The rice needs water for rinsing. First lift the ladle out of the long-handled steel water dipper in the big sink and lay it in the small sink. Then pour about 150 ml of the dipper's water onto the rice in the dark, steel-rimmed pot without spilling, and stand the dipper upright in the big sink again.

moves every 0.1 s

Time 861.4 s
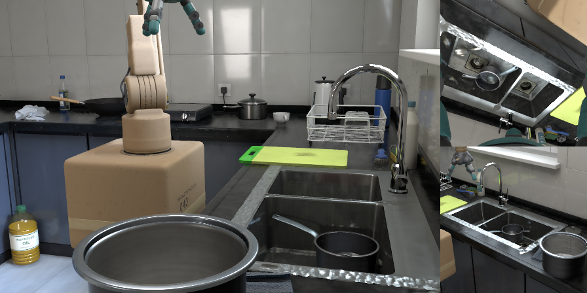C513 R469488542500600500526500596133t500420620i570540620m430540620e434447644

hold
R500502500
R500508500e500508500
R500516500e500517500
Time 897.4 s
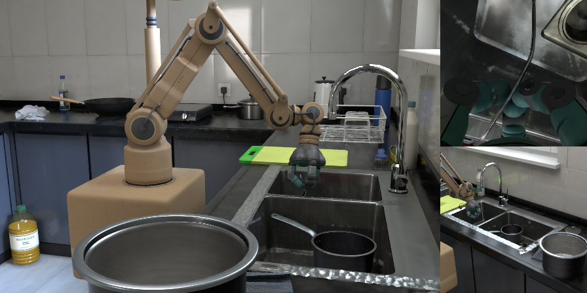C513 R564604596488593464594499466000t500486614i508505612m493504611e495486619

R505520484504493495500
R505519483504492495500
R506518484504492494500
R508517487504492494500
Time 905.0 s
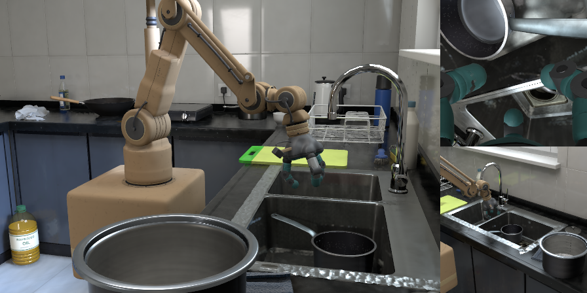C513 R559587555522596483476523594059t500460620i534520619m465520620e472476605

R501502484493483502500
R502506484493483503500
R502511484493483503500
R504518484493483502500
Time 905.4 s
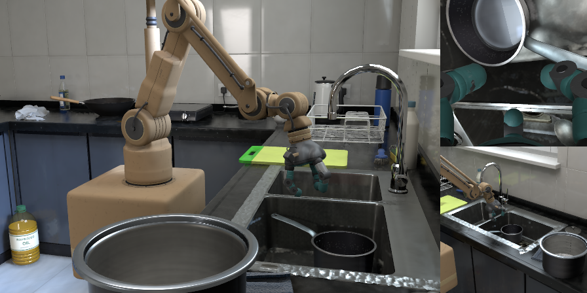C513 R560591548523595479451530582059t500460620i534520619m465520620e475477602

R506523485493483502500
R506523486494485502500
R504520488495487502500
R503514492496491501500
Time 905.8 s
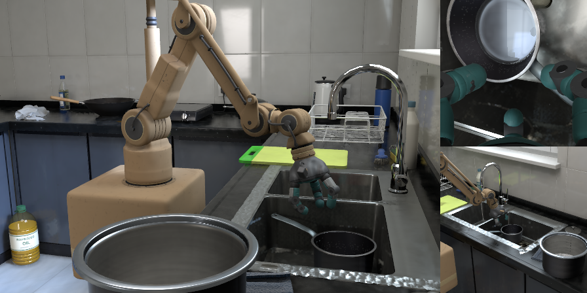C513 R562600543526594476434535566059t500460620i534520619m465520620e482482596

R502508496498495500500
R501503499499498500500
hold
R500500500
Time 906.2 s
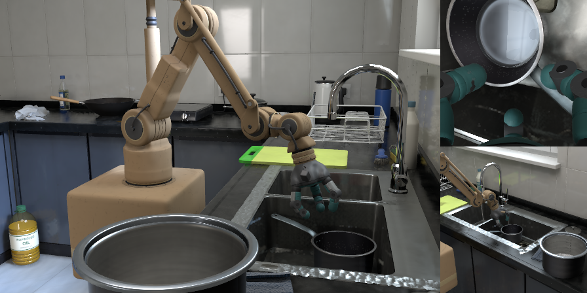C513 R563602542526593475432536564059t500460620i534520619m465520620e484484595

hold
hold
R500502500
R500507500
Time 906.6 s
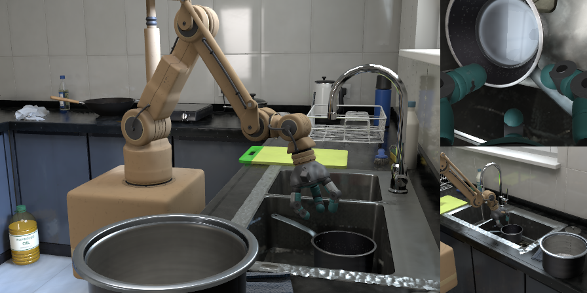C513 R563603542526593475432536564059t500460620i534520619m465520620e484484595

R500513500
R499519500
R499524500
R499526501
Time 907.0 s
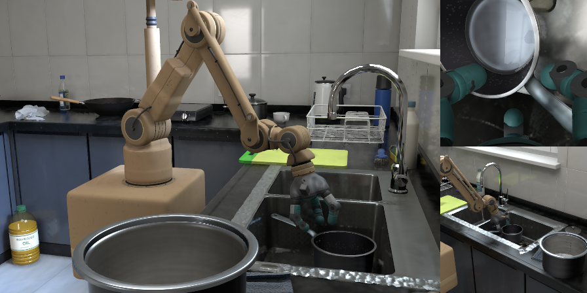C513 R562612542526593475432536564059t500460620i534520619m465520620e489488592

R499526501
R499526501
R500524500
R500521500
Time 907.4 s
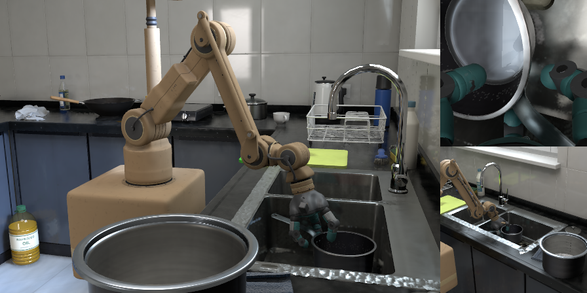C513 R562623542526593475432536564059t500460620i534520619m465520620e496495588

R500515500
R499509500
R499504500
hold
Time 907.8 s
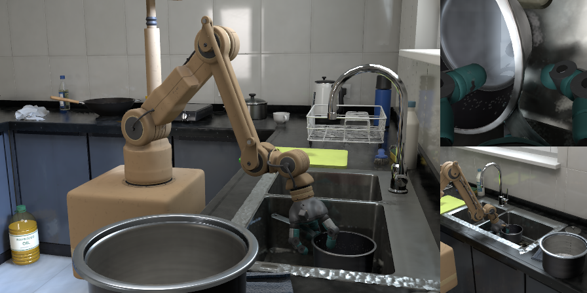C513 R562627542526593475432536564059t500460620i534520619m465520620e499498586

hold
hold
Rt500503500i497498500m503498500
Rt500505500i496498500m504498500
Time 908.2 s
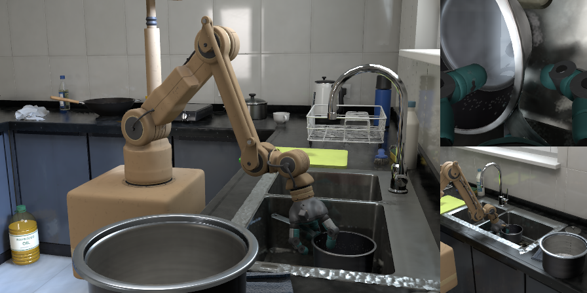C513 R562627542526593475432536564057t500461620i533519619m466519620e499498586

Rt500505500m504498500
Rt500505500i496498500m504497500
Rt500505500i496498500m504497500
Rt500505500i496498500m504497500
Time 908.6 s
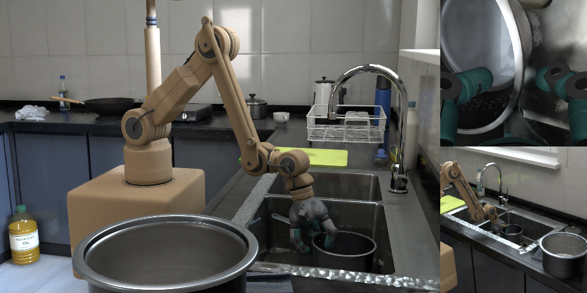C513 R562627542526593475432536564046t500468620i529517619m471517620e499498586

Rt500505500i496498500m505497500
Rt500505500i496498500m505497500
Rt500505500i496498500m505497500
Rt500505500i496498500m505497500
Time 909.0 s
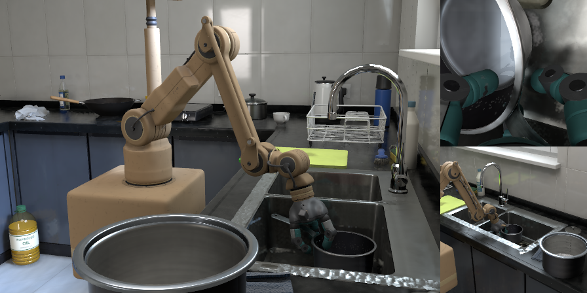C513 R562627542526593475432536564035t500473620i525515620m476514620e499498586

Rt500505500i496497500m505497500
Rt500505500i496497500m505497500
Rt500505500i495497500m506497501
Rt500505500i495497500m506496503
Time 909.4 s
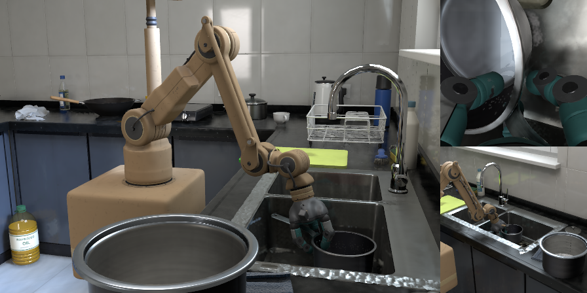C513 R562627542526593475432536564024t500479620i521512620m481511621e499498586

Rt500506499i494497502m507496501
Rt500506500i494496502m507496499
Rt500505500i493496501m507496497
Rt500505500m501499499
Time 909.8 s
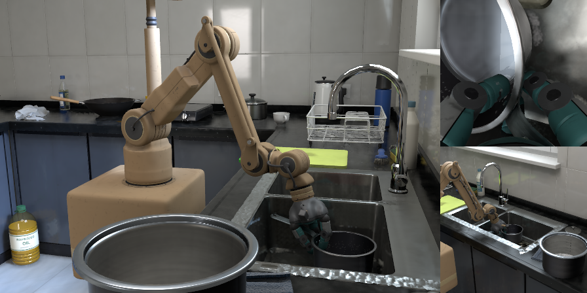C513 R562627542526593475432536564012t500485620i516509623m486508622e499498586

Rt500506499i495497498
Rt500502499
Rt500505496i494497496m506496496
Rt500514489i482490486m519489485
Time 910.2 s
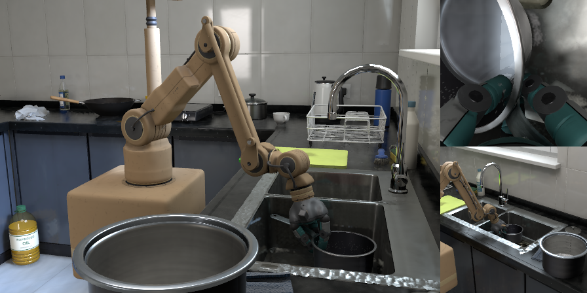C513 R562627542526593475432536564007t500487620i512507621m488507621e499498586

Rt500522481i473485473m528484472
Rt500523479i475485473m528484470
Rt500525479i475486472m527485469
Rt500523481i477487476m524486473
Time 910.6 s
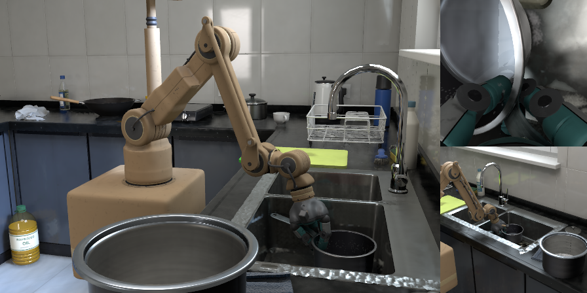C513 R562627542526593476432535564000t500487620i507504618m492505619e499499586

Rt500520486i483490484m519489482
Rt500519486m518490483
Rt500520486
Rt500520485
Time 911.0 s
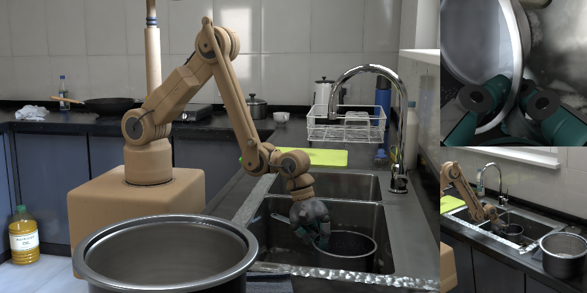C513 R562627542526594476432535564001t500486621i507504619m492505619e499499586

hold
R499497501
hold
hold
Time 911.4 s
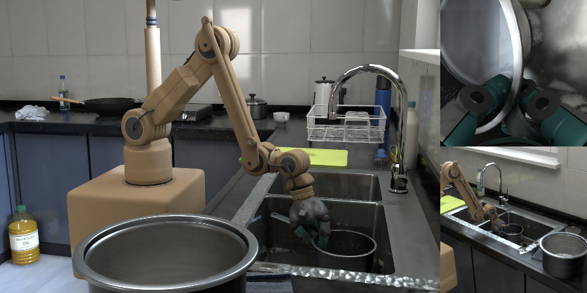C513 R562626542526594476432535564000t500486621i507504619m492505619e499498586

R500498500
hold
hold
R499496500
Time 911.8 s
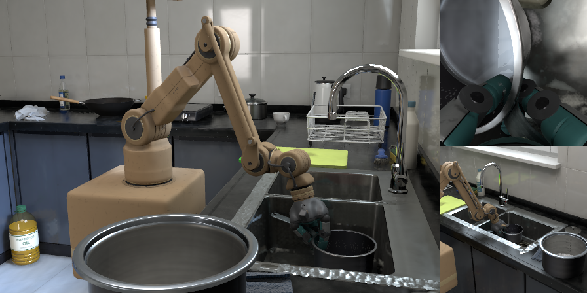C513 R562626542526594476432535564000t500486621i507504619m492505619e499498586

R499493500
R498487500
R497483499t500521483i482489482m519489481
R497480499t500523481i479488478m522487477
